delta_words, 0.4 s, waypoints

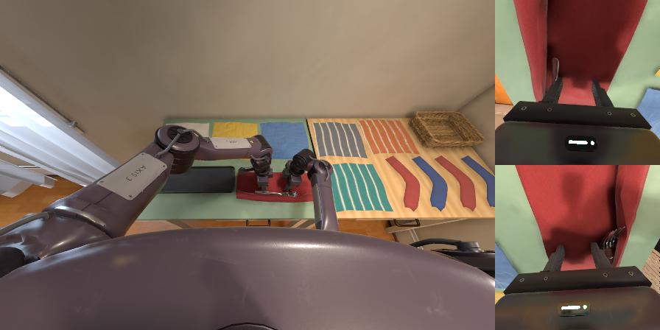R 190 753 328, -14 99 -5, 1 -4 -100, 52. L 80 753 327, 14 99 -4, 0 4 100, 56. Base. Head 0 60. Camera 1549, 0 87 49, 100 0 0

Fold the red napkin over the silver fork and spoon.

R right 1 down 3 near 6 tipnear 1 open 8 L left 1 down 3 near 7 tipnear 1 open 11 B500500500 E500499
